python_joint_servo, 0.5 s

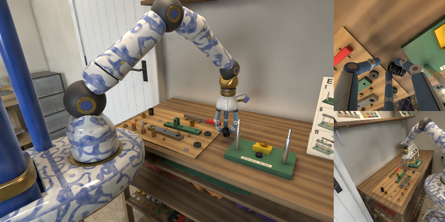R joints 18 45 5 88 -4 47 134, 570 -128 62, 0 1 -100, -82 -58 -1, 35, tips 0 -31 147, 21 11 152, -20 10 151. Torso joints 535. Base. Camera -104 -559 464, 59 72 -38, 76 -65 -6
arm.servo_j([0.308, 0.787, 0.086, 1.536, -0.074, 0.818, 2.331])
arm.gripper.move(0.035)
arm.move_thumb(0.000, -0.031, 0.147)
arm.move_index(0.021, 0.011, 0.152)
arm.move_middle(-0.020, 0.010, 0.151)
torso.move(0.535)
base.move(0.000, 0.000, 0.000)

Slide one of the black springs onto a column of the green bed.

arm.servo_j([0.269, 0.758, 0.046, 1.589, -0.077, 0.739, 2.416])
arm.gripper.move(0.020)
arm.move_index(0.014, 0.009, 0.150)
arm.move_middle(-0.013, 0.009, 0.150)
